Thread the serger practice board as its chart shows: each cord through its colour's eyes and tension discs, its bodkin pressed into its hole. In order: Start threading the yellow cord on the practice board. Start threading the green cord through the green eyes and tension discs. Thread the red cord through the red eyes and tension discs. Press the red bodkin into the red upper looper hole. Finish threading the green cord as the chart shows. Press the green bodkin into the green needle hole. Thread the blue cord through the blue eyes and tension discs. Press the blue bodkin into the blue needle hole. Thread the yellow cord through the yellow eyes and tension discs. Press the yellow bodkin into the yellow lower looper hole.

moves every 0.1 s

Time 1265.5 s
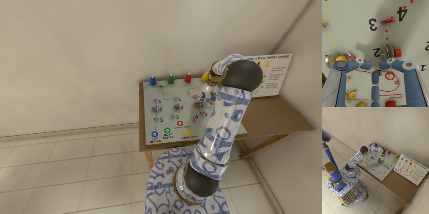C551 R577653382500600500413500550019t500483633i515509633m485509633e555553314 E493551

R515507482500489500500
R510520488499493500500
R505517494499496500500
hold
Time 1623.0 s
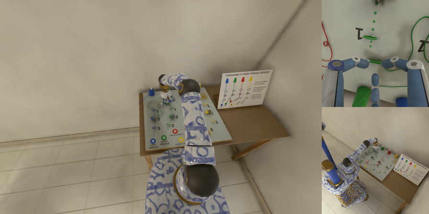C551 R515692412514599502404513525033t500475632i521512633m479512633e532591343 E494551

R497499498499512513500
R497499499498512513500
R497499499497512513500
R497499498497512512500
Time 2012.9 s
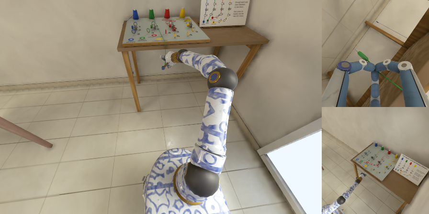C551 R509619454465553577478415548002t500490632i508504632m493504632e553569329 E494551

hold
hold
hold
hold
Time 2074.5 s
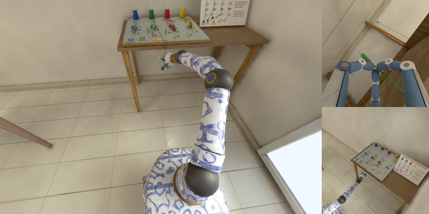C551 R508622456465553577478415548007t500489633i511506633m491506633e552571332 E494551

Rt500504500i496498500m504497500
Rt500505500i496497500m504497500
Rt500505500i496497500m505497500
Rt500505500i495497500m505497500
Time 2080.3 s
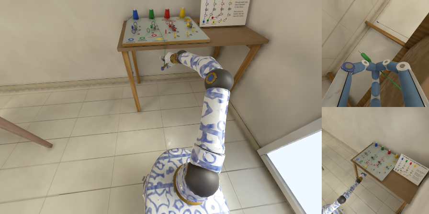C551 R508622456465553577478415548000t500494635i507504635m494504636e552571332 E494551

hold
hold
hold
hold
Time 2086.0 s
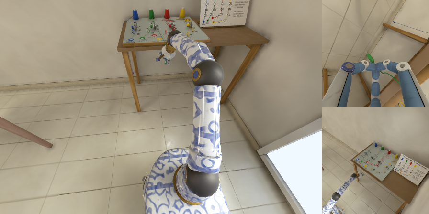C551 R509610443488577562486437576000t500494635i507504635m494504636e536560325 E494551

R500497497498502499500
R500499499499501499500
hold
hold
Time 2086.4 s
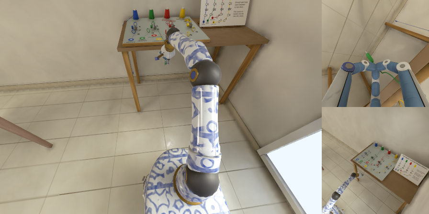C551 R509609443490579561487438578000t500494635i507504635m494504636e535560326 E494551

hold
hold
hold
hold
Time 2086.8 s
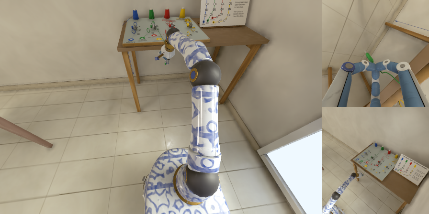C551 R509609443490579561487438578000t500494635i507504635m494504636e535560326 E494551

hold
hold
hold
hold
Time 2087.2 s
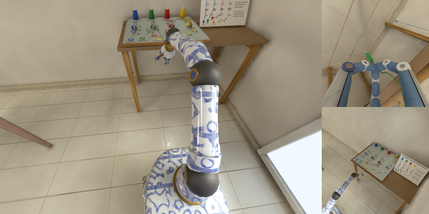C551 R509609443490579561487438578000t500494635i507504635m494504636e535560326 E494551

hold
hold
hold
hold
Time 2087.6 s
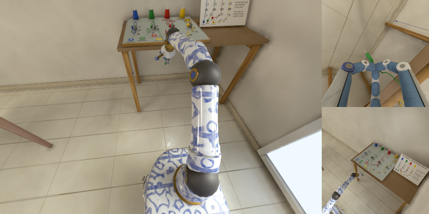C551 R509609443490579561487438578000t500494635i507504635m494504636e535560326 E494551

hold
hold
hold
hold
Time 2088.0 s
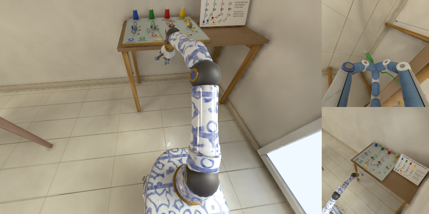C551 R509609443490579561487438578000t500494635i507504635m494504636e535560326 E494551

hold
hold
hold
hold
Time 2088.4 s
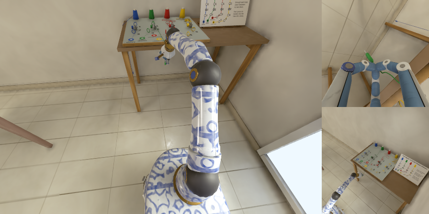C551 R509609443490579561487438578000t500494635i507504635m494504636e535560326 E494551

R500498500
R500495500e500496500
R500492500e500491500
R500488500e500486500
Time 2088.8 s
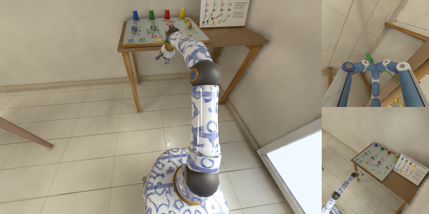C551 R509609443490579561487438578000t500494635i507504635m494504636e535560326 E494551

R500484499e500483500
R500479499e500481500
R500476500e500480500
R500474500e499479500
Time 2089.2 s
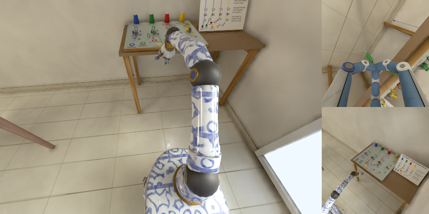C551 R509608442490579561487438578000t500494635i507504635m494504636e535560326 E494551

R500476500e499480500
R500479500e500481500
R500482500e500481500
R500481500e500481500
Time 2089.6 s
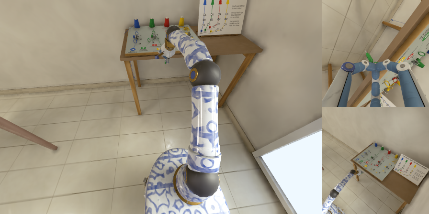C551 R509608442490579561487439578000t500494635i507504635m494504636e535560325 E494551

R500480500e500481500
R500481500e500481500
R500482500e500481500
R500482500e500481500
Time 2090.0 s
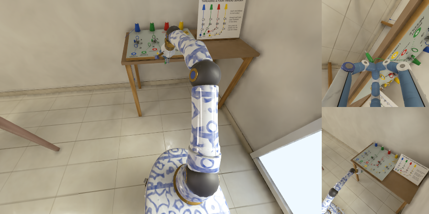C551 R509608442490579561487439578000t500494635i507504635m494504636e535560325 E494551

R500481500e500481500
R500481500e500481500
R500481500e500481500
R500481500e500481500
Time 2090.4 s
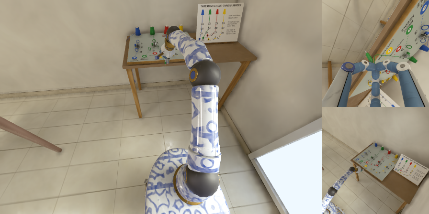C551 R509608442490579561487439578000t500494635i507504635m494504636e535560326 E494551

R500479500e500481500
R500479500e500481500
R500481500e500481500
R500482500e500480500
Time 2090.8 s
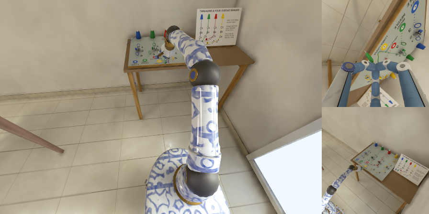C551 R509607443490579561487438578000t500494635i507504635m494504636e535560326 E494551

R500480500e500479500
R500479500e500479500
R500479500e500479500
R500479500e500479500
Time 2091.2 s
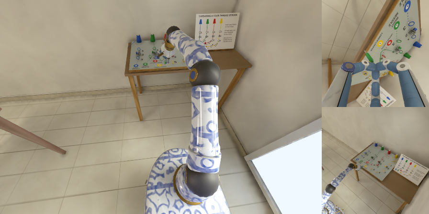C551 R509608443490579561487439578000t500494635i507504635m494504636e535560326 E494551

R500479500e500479500
R500478500e500479500
R500479500e501479500
R500478500e501479500
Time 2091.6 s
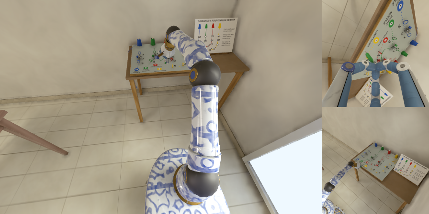C551 R509608443490579561487438578000t500494635i507504635m494504636e535560326 E494551

R501479500e500479500
R500482500e500479499
R500487499e500481500
R500492499e501487500
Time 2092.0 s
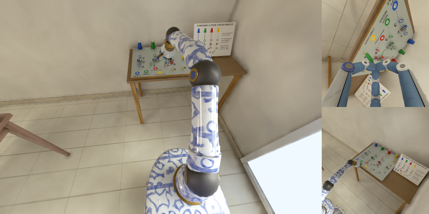C551 R509609443490579561487438578000t500494635i507504635m494504636e535560326 E494551

R500495500e500495500
hold
R500499500
hold
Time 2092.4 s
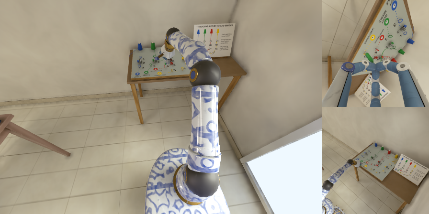C551 R509609443490579561487438578000t500494635i507504635m494504636e535560326 E494551

hold
hold
hold
hold
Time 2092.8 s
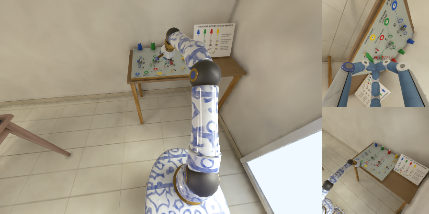C551 R509609443490579561487438578000t500494635i507504635m494504636e535560326 E494551

hold
hold
hold
R500500500
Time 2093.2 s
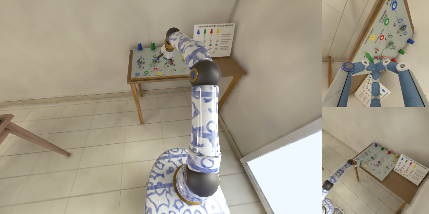C551 R509609443490579561487438578000t500494635i507504635m494504636e535560326 E494551

Re501495500
Re501490500
Re501487500
R500501500e501486501
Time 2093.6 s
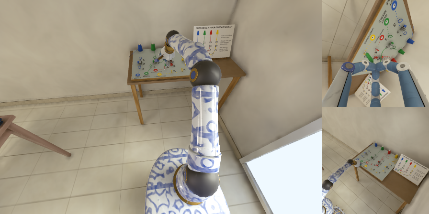C551 R509613443490579561487439578000t500494635i507504635m494504636e535560326 E494551

Re501485501
Re501483501
Re501482502
Re501482502
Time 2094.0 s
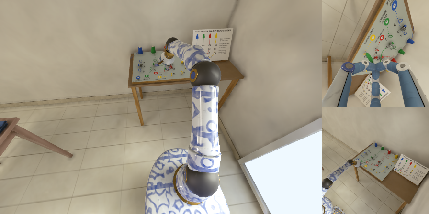C551 R509621443490579561487438578000t500494635i507504635m494504636e535561327 E494551

Re500483502
Re500484503
Re500485503
R500499500e500487503
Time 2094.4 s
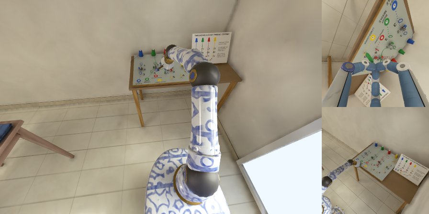C551 R509630443490579561487438578000t500494635i507504635m494504636e536563328 E494551

Re500489502
Re500492501
hold
R500499500e500497500
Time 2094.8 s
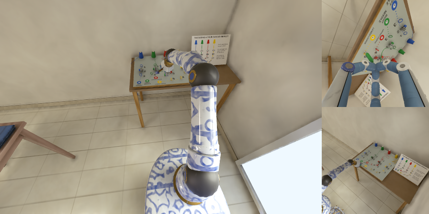C551 R509634443490579561487438578000t500494635i507504635m494504636e535564329 E494551

Re500498500
hold
hold
hold
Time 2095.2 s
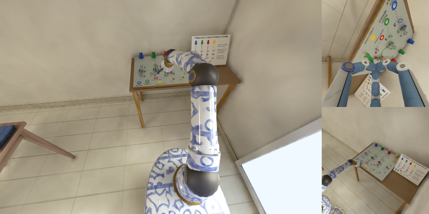C551 R509635443490579561487439578000t500494635i507504635m494504636e535564329 E494551

hold
hold
R500499499
R501499498 B501500500
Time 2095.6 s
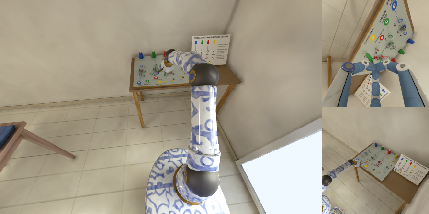C551 R509634442490579561487438578000t500494635i507504635m494504636e535564329 E494551

R501500498 B502501500
R501500497 B503501500
R501499496 B504501500
R503499495 B505501500
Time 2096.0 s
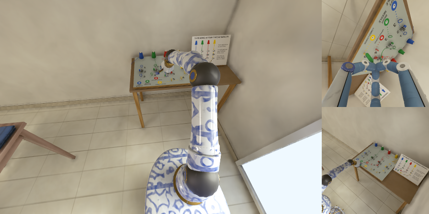C551 R510634441490579561487438578000t500494635i507504635m494504636e536562328 E494551

R503500494 B507502500
R503500493 B508502500
R503500492 B508502500
R504499491 B509502500
